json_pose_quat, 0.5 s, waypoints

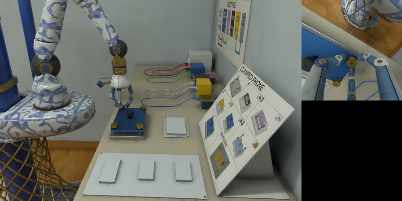R 358 27 58, 0 1 -100, 1 100 1, 33, tips 0 -25 147, 21 12 147, -21 12 147. Base. Camera 532 -991 505, -4 92 -38, 100 4 -1
{"arm": {"position": [0.358, 0.027, 0.058], "rotation": [0.001, -0.007, -1.000, -0.004], "gripper": 0.033, "thumb": [0.000, -0.025, 0.147], "index": [0.021, 0.012, 0.147], "middle": [-0.021, 0.012, 0.147]}, "base": [0.000, 0.000, 0.000]}

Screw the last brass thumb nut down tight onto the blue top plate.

{"arm": {"position": [0.358, 0.027, 0.059], "rotation": [-0.003, 0.531, -0.848, -0.004], "gripper": 0.019, "thumb": [0.000, -0.016, 0.147], "index": [0.014, 0.008, 0.147], "middle": [-0.014, 0.008, 0.147]}}
